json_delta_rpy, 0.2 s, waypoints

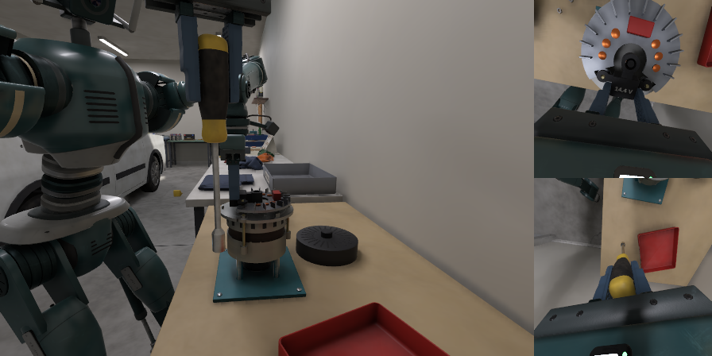R 468 -261 363, 0 2 -100, 75 66 1, 29. L 391 -5 191, 0 1 -100, 33 -94 -1, 41. Base. Camera 588 -521 327, -23 95 -19, 97 24 0

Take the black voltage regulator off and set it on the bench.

{"right": {"position": {"x": -0.2, "y": 0.1, "z": 0.4}, "grip": 0.00}, "left": {"position": {"x": -0.2, "y": 1.4, "z": 29.0}, "rotation": {"roll": -0.1, "pitch": 0.1, "yaw": 0.7}, "grip": 0.28}, "base": {"forward": -0.5, "left": -0.3, "turn_left": 0.0}}
